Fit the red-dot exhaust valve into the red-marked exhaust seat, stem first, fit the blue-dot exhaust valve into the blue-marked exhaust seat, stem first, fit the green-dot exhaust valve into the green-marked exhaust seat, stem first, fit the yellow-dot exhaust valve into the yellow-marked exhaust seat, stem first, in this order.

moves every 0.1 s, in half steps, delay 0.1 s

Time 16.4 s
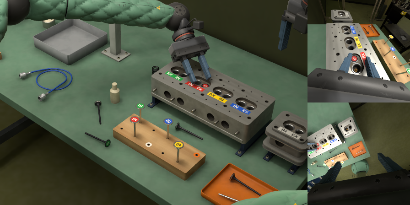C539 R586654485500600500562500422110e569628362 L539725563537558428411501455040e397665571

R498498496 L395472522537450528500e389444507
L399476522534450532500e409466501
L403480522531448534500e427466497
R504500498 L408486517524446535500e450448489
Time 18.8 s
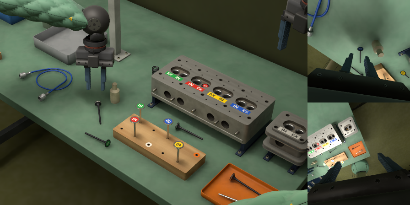C539 R585654485500600500562500422110e569628362 L461741569500597475600500499034e338654570

L503504496496480500500
R500496496
hold
L500496496502500499500
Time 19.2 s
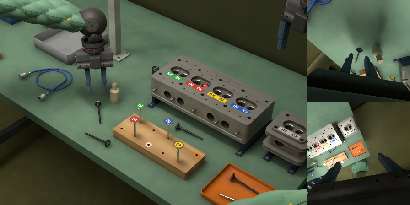C539 R585653485500600500562500422110e569628362 L461743569504596472599501516034e337656570

hold
hold
L500526496e528502506
L501554493
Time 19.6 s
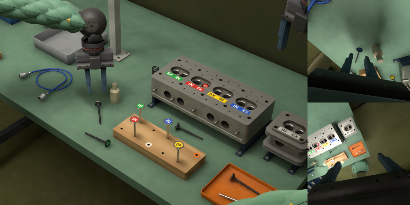C539 R585653485500600500562500422110e569628362 L461743569504596473599500516034e337656570

L501560493e530528510
L499546494e520536508
L497524495e512526505
hold
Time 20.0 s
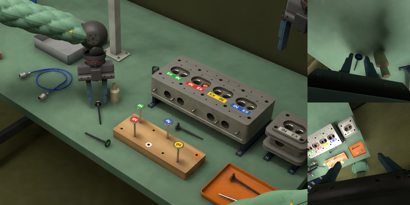C539 R586653485500600500562500422110e569628362 L462754568504596473599500516034e339660571

hold
L501496497500500500466
hold
hold
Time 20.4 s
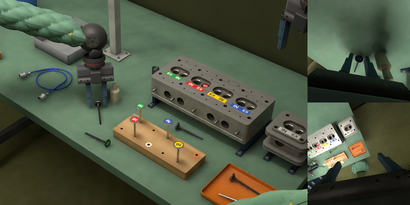C539 R585653485500600500562500422110e569628362 L461755568504596473599500516034e339661571

L499496498
hold
hold
hold
L509474491509514500500
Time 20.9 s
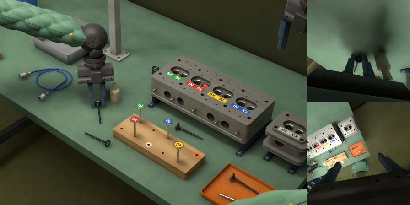C539 R585653485500600500562500422110e569628362 L461755568504596472599500516023e339661571

L517450485516530501500
L529436481523542502500
L536436482527546500500
L545436482528550497500e558462504
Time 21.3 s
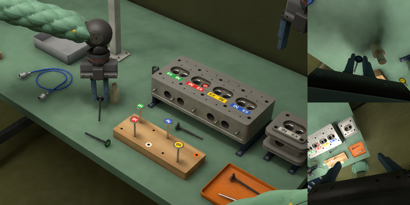C539 R585653485500600500562500422110e569628362 L465747566500598482600500498023e343657571

L546440486526550494500e555460502
L553440485525552492500
L560440485524552490500
L568442484523552488500
